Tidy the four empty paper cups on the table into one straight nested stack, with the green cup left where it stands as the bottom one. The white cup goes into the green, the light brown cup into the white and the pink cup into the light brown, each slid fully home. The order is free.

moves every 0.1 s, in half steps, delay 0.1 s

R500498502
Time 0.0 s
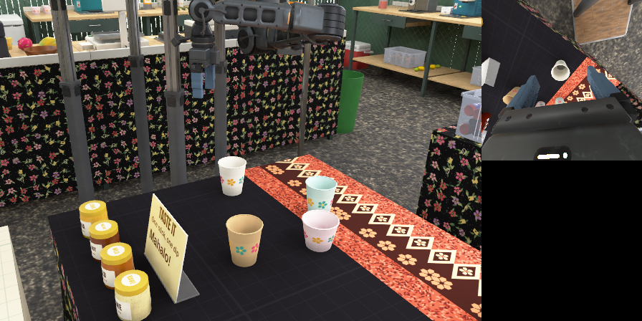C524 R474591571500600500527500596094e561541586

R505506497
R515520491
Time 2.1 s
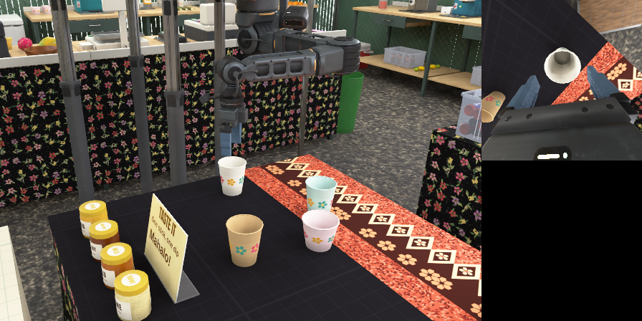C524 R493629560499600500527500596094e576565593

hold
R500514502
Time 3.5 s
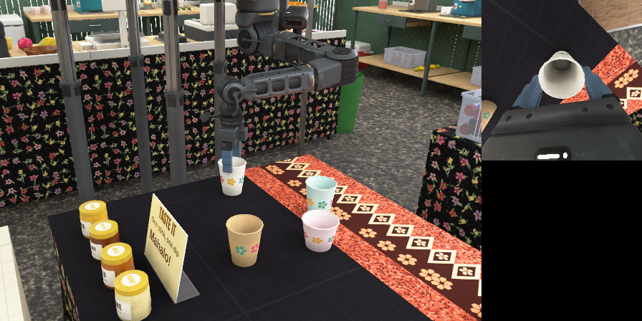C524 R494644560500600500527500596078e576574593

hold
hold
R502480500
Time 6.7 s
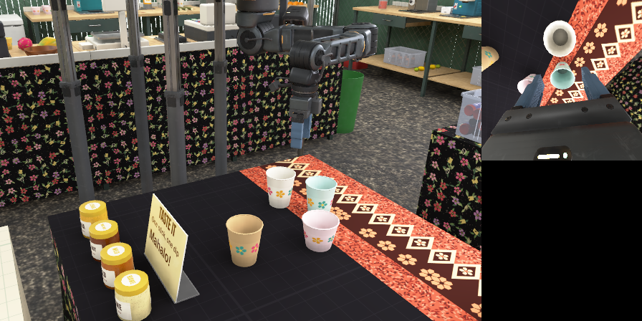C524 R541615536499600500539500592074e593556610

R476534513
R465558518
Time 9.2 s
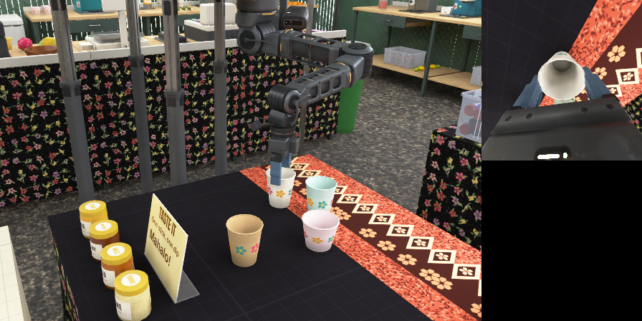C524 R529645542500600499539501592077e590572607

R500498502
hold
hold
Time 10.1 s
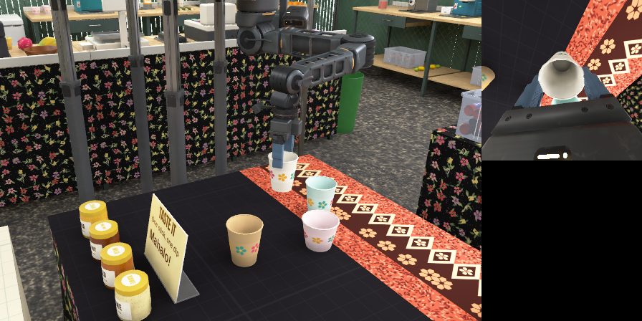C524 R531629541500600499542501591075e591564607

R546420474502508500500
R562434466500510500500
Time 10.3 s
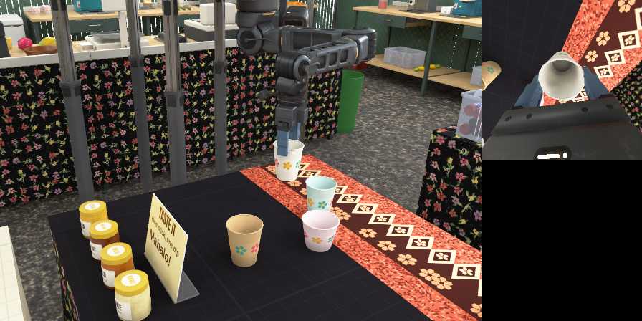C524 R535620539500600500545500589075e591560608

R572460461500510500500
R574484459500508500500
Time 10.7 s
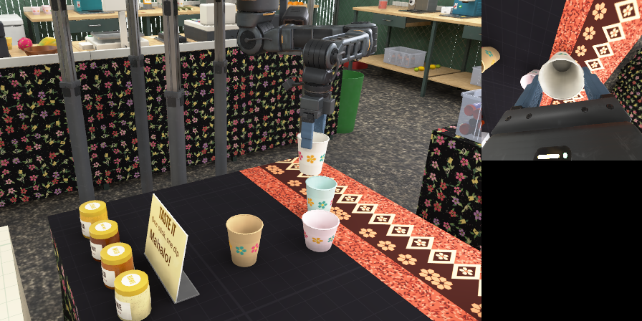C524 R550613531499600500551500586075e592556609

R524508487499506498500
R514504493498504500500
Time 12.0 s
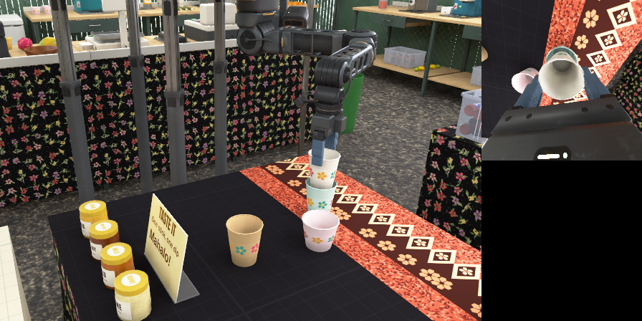C524 R556624528500600500554500584075e593562609

R500534502
R498522501
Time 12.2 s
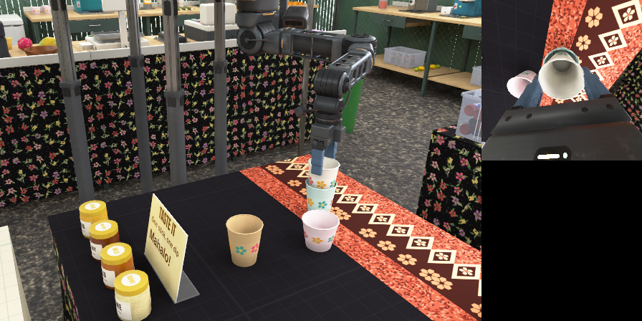C524 R556631528500600500554500584075e592566609

R498516501
R500510502498502500519
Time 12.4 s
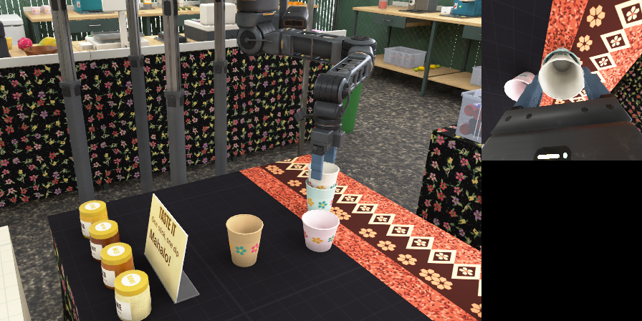C524 R556634528500600500554500584075e592567609

hold
R500498502500500500500
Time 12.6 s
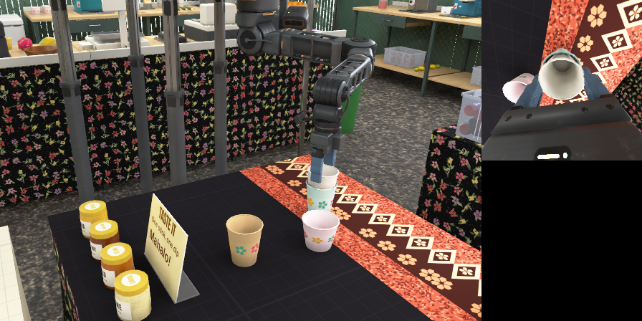C524 R556636528500600500555500584075e592568609

hold
hold
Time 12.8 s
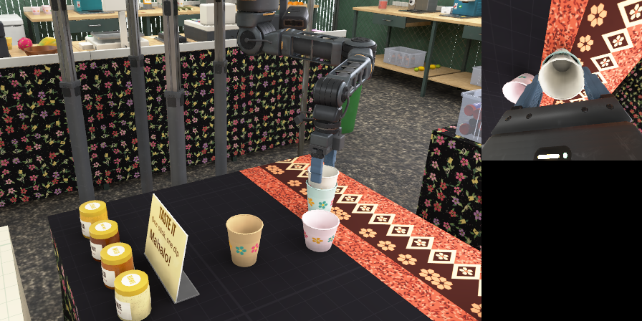C524 R556636528500600500555500583075e593568609

R498496501
hold
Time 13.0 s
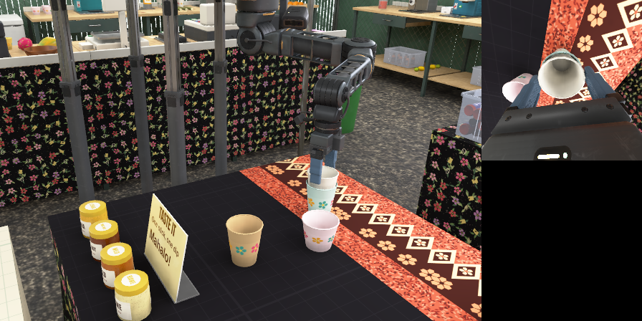C524 R556636528500600500555500584090e593568609

hold
hold
hold
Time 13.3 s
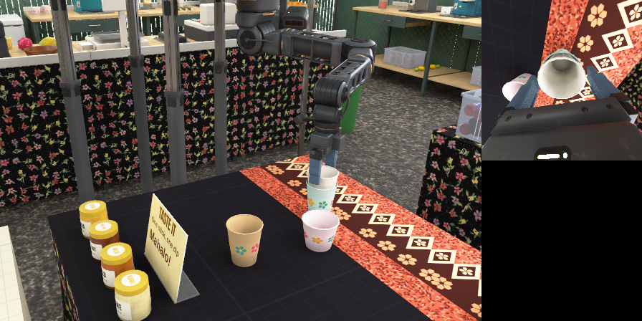C524 R556636528500600500555500584094e592568609

R498476501
R498452501
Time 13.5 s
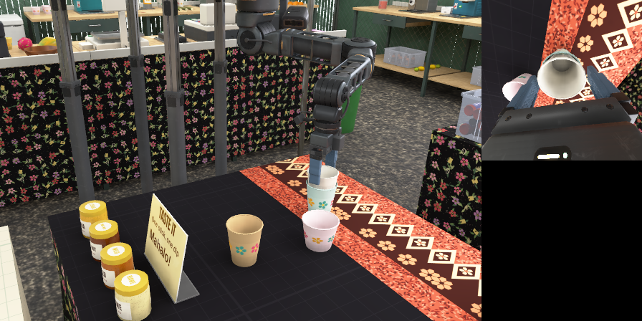C524 R556636528500600500555500584094e592568609

R493424494497502497500
R483408485495504495500
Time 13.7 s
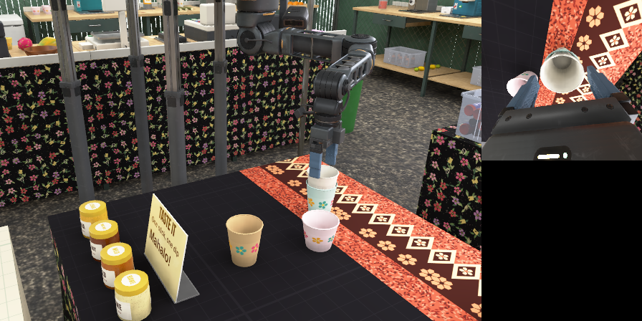C524 R556630527500600500555500583094e593566609

R461412465494506492500
R444432444492508490500
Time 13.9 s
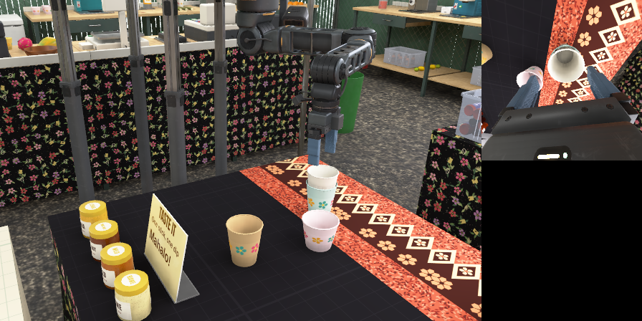C524 R554620525502600497557501582094e592560608

R429460428488510489500
R426484425486512488500
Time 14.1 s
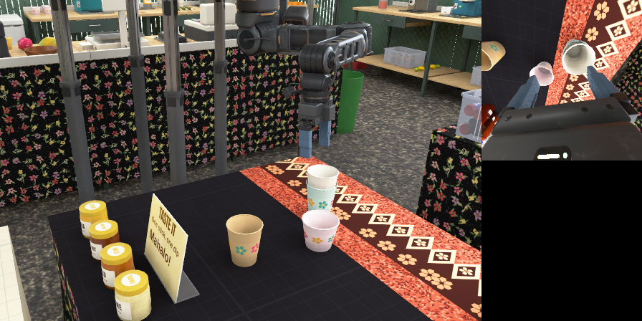C524 R547613518506600494560501580094e586555602

R423502423487512486500
R425514423487512486500
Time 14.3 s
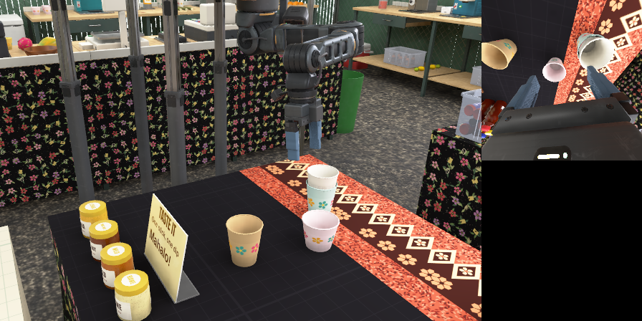C524 R539613509510599489563502577094e579554596

R427522424485512486500
R425528423485512486500
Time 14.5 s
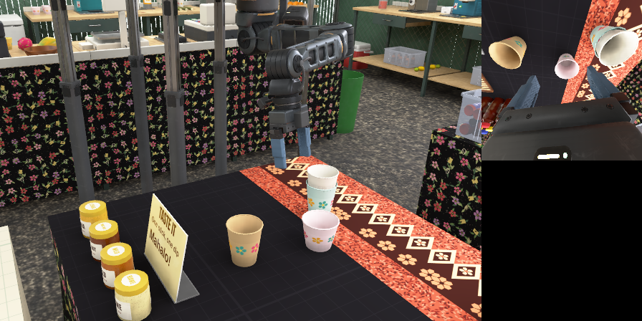C524 R531615500515598484567502575094e570554589

R428532426485512486500
R428538426485514486500
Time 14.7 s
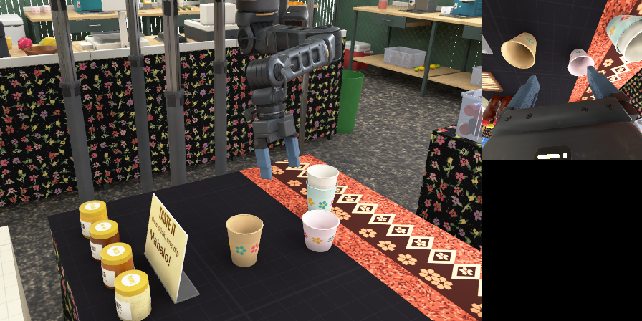C524 R525618494518596480569502572094e560556583

R431542429485512486500
R438542435487510486500
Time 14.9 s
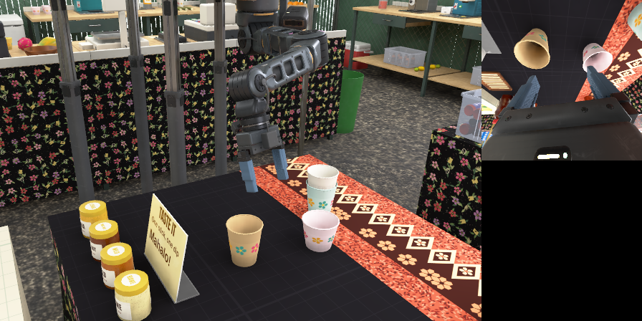C524 R516624484523594473574502568094e549558578

R449538448486510488500
R466532464488510489500
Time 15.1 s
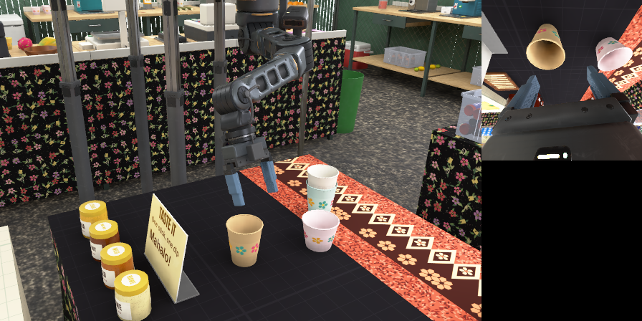C524 R509629476526591468576501565094e538562574

R483520479490508491500
R488514489491506494500
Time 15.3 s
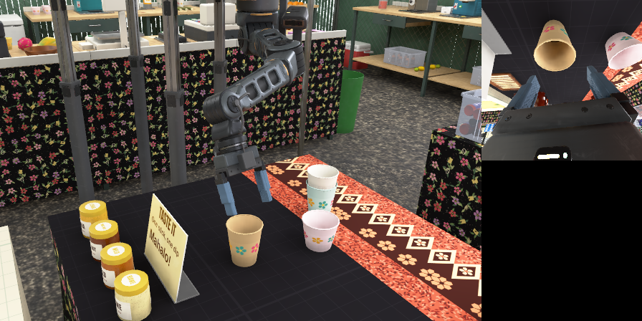C524 R506632473529589464578500562094e532565573

R497506497495504497500
R498500500497504497500
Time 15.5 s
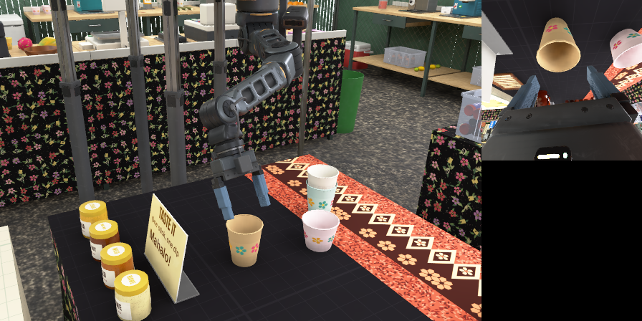C524 R506633472529587461579500561094e531566573

R500498500
hold
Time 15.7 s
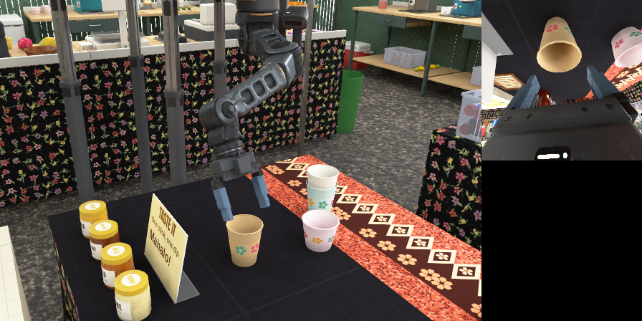C524 R505634472530587460580500559094e531566573

hold
hold
R497510503
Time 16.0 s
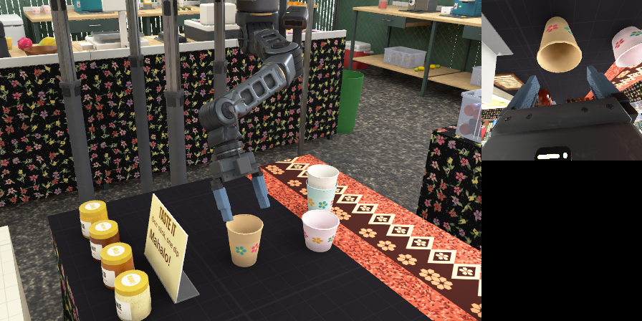C524 R505634472530587460580500559094e531566573

R497526505
R497536505
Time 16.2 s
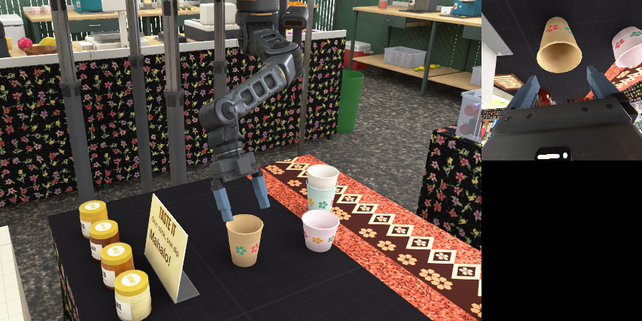C524 R505635472530587460580500560094e531567573

R499536504
R500530502
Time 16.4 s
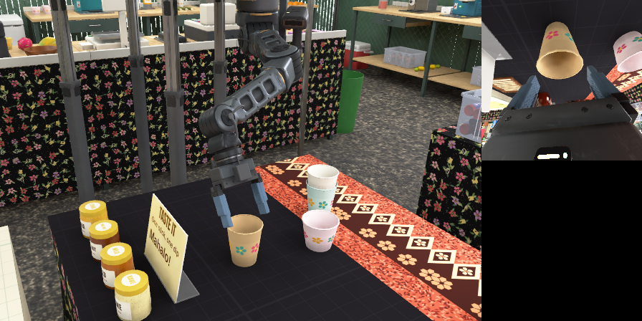C524 R505640472530587460580500560094e530569573

R498522501500500500480
R498512501
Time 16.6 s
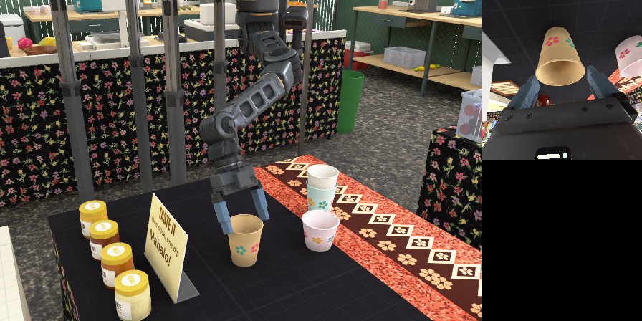C524 R505643472530587460580500560094e530571573

R500502502
hold
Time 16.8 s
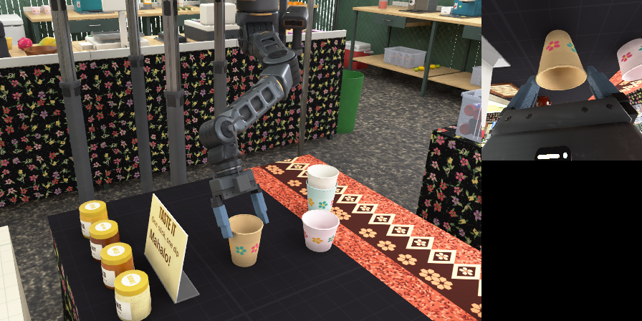C524 R505646472530587460580500560093e529573573

hold
hold
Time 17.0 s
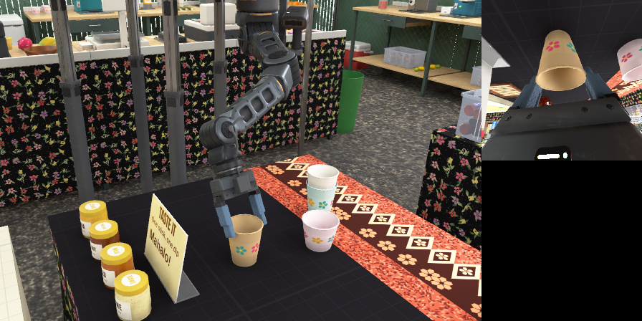C524 R505646472530587460580500560081e529573573

hold
hold
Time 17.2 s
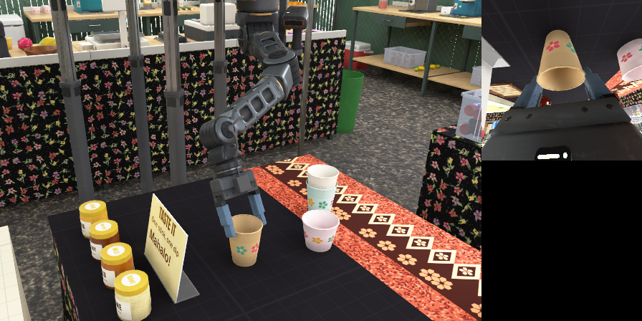C524 R505646472530587460580500560077e529573573

hold
hold
hold
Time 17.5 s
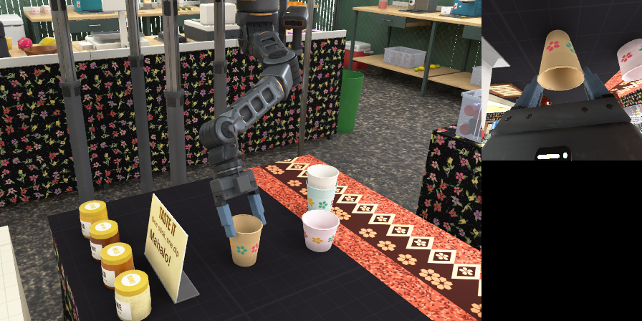C524 R505646472530587460580500560075e529573573

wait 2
R501478504
R507458512
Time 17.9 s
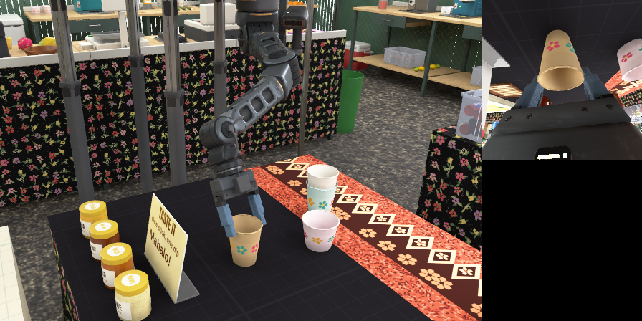C524 R505645472530587460580500560075e529573573

R524442527e559466511
R541436543500502500500e586462518
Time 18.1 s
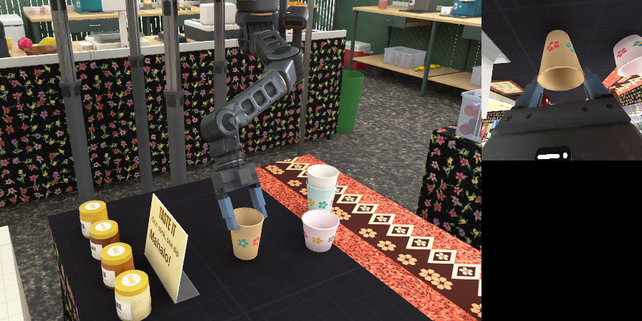C524 R507640474530587460580500559075e532570573

R552432555500504500500
R558436562
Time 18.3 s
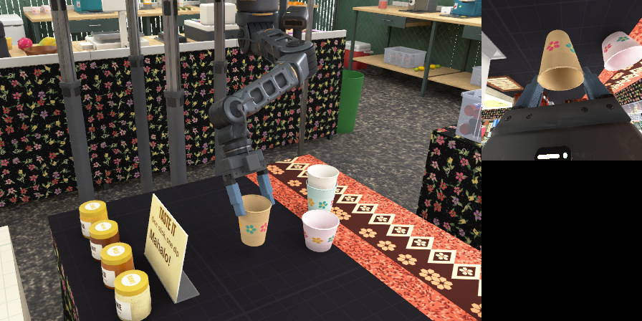C524 R512633479529586459581501559075e541566575

R562440565502502499500
R562444565502504499500
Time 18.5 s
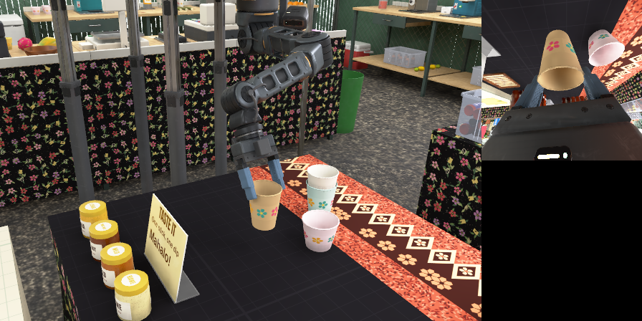C524 R518626486529586459582501558075e552560579

R563446568502504500500
R563448568502504500500
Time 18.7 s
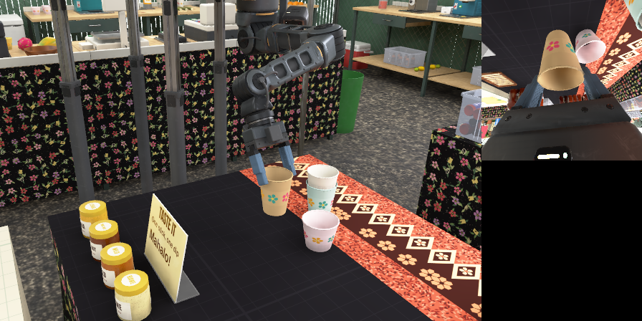C524 R525620493528586458583500556075e562555584

R564450566500504500500
R565452568500504500500
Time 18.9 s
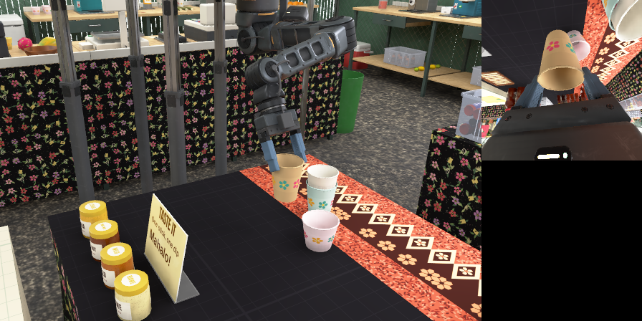C524 R530616498528587458583500555075e571550590

R569454571502504500500
R567458571502504500500
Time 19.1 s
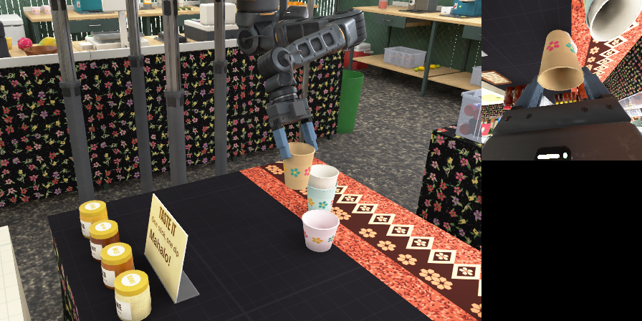C524 R539610507527586457584500554075e579546598

R569466571
R562474565500504498500e555484574
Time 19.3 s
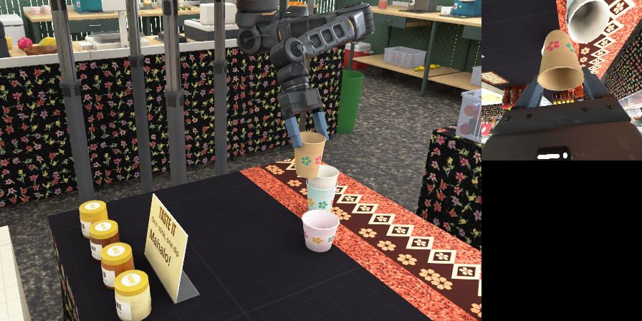C524 R547606515526587457585500552075e586542606

R551488552e544496561
R534500537500502500500
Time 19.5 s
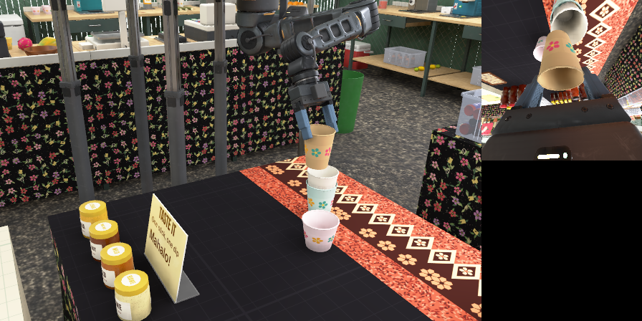C524 R554604522526586457586500551075e593540614

R519508521502502500500
R508512510
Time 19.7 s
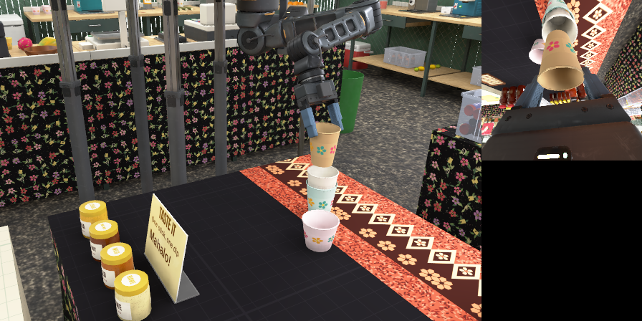C524 R557604525525586456586500551075e596540619

hold
R500500502
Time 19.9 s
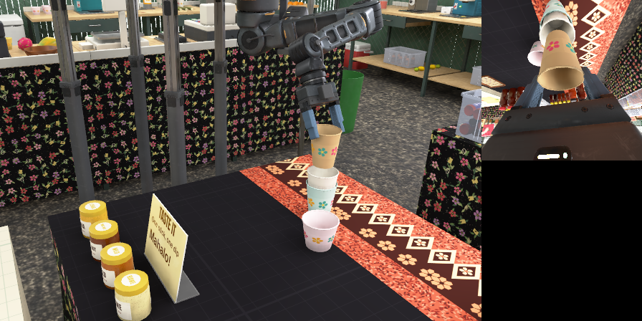C524 R557606526525587457587500550075e597541621

hold
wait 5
R496512499
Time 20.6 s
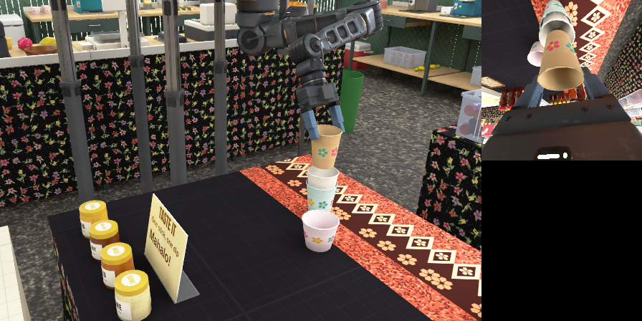C524 R557606526525587457586500550075e597541621

R499530498
R499548498
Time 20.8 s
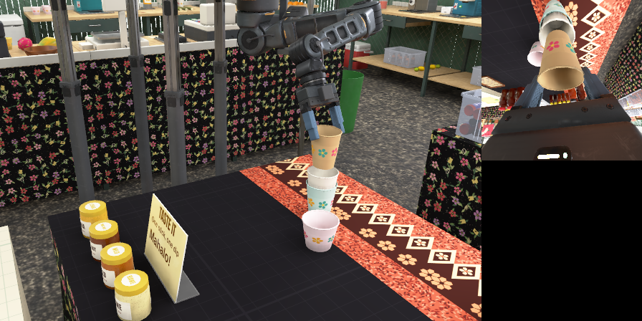C524 R557607526525587457587500550075e597542620

R500556500
R500554502
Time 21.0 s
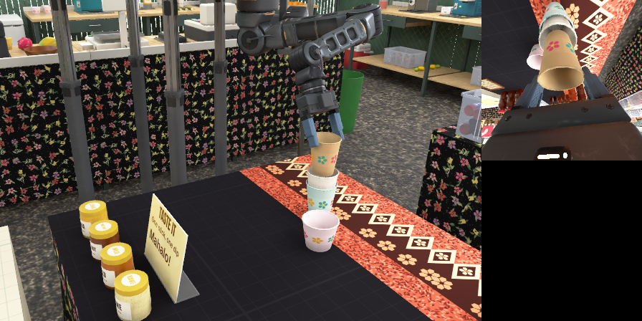C524 R557613525525587457587500550075e597545619

R498546501
R498534501
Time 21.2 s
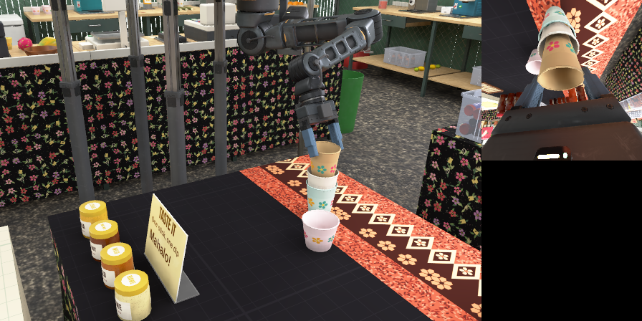C524 R557619525525587457587500550075e598549618

R500522502
R500516502
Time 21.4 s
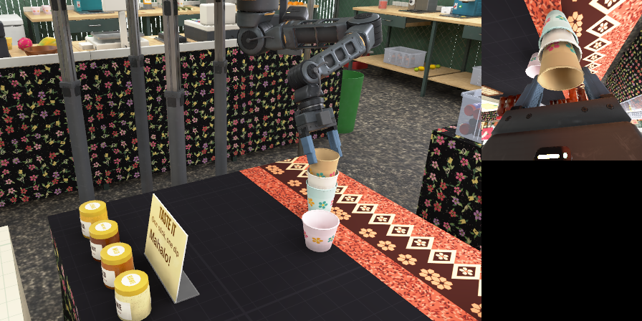C524 R557624525525587457587500550075e598551618

R500512502498500500519
hold
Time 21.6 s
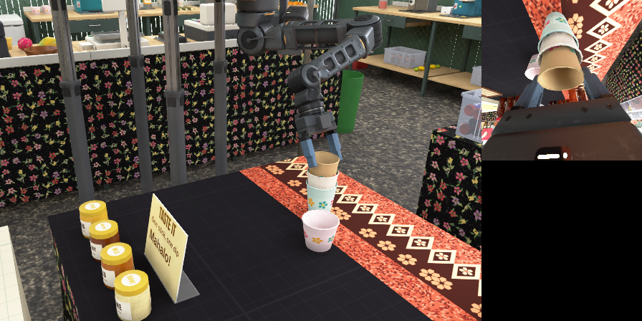C524 R557626525525587457587500550075e598553617

hold
hold
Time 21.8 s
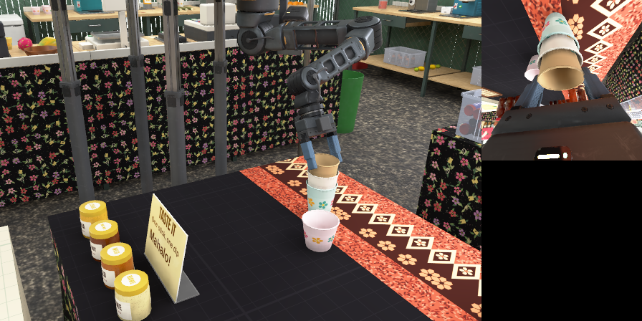C524 R557627525525586456587500550075e598553618

R498496501
hold
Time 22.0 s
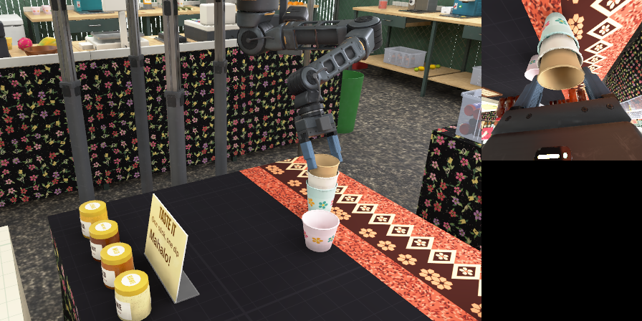C524 R557627525525586456587500550082e598553618

hold
hold
